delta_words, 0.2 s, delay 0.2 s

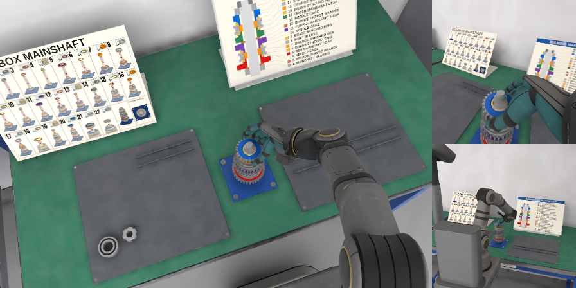R 40 817 361, -59 78 -19, -32 -1 95, 41, tips 13 1 105, 12 73 105, 5 38 53. Base. Camera 983, -5 91 42, 100 5 0

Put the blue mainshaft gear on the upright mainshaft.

R up 1 open 5t500496500i500504500m500500500
